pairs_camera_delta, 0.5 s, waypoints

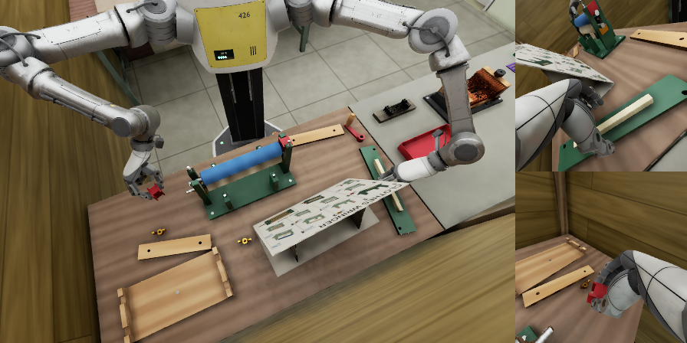R -337 61 778, 29 67 68, -76 60 -26, 27, tips 15 29 134, 25 72 135, 6 72 135, -11 47 60. L 485 33 856, 5 44 90, 98 -20 4, 77, tips 11 -5 134, 25 -97 135, 7 -98 135, -11 -98 132. Base. Camera 1687, -5 -44 -90

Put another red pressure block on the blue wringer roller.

R: position x=+130 y=-71 z=-95 rotation rx=+0.8 ry=+7.7 rz=+16.3 grip=-15 thumb thumb_x=+1 thumb_y=+20 thumb_z=-6 index index_x=-1 index_y=-11 index_z=-3 middle middle_x=+0 middle_y=-10 middle_z=-3 ring ring_x=+0 ring_y=+0 ring_z=+0 | L: position x=+0 y=+0 z=+1 grip=+1 thumb thumb_x=+0 thumb_y=+1 thumb_z=+0 middle middle_x=+0 middle_y=+0 middle_z=+0 ring ring_x=+0 ring_y=+0 ring_z=+0 | base forward=+0 left=+0 turn_left=+0.0
